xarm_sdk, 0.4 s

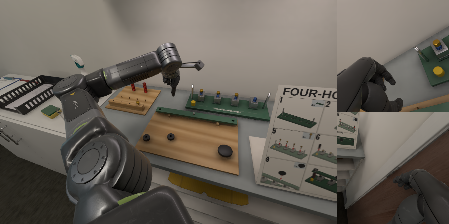R 347 -362 312, 0 0 -100, 100 0 0, 96, tips 15 -12 123, 21 106 124, 4 106 125, -13 107 122, -28 104 102. L 339 585 112, -6 7 -100, -56 -83 -2, 17, tips 15 -25 124, 15 -70 125, 6 -43 74, -10 -41 66, -21 -39 60. Base. Head 62 39. Camera 72 76 491, 31 69 -66, 88 -47 -7
right.set_servo_cartesian([346.7, -362.5, 311.9, 180.0, 0.0, 90.0])
right.set_gripper_position(850)
right.move_thumb(15.0, -12.0, 123.1)
right.move_index(21.1, 105.6, 124.2)
right.move_middle(3.9, 106.2, 125.3)
right.move_ring(-12.5, 106.7, 121.6)
right.move_little(-28.2, 104.4, 102.2)
left.set_servo_cartesian([339.2, 585.0, 112.3, -178.9, 5.1, -34.2])
left.set_gripper_position(149)
left.move_thumb(14.6, -24.6, 124.2)
left.move_index(15.3, -69.6, 125.3)
left.move_middle(6.4, -43.4, 73.8)
left.move_ring(-10.2, -40.7, 66.4)
left.move_little(-21.2, -38.7, 59.9)
base.move(0.0, 0.0, 0.0)
head.move(62.2, 39.2)

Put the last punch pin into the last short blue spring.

right.set_servo_cartesian([346.5, -362.4, 311.9, 180.0, 0.0, 90.0])
left.set_servo_cartesian([248.9, 636.3, 110.5, -179.8, 2.0, -23.3])
left.set_gripper_position(151)
left.move_thumb(14.7, -24.5, 124.3)
left.move_index(14.7, -68.6, 125.2)
left.move_middle(6.3, -42.7, 73.2)
left.move_ring(-10.3, -40.9, 65.7)
left.move_little(-21.0, -38.6, 60.0)
base.move(-0.1, 0.1, 0.0)
head.move(62.0, 39.1)
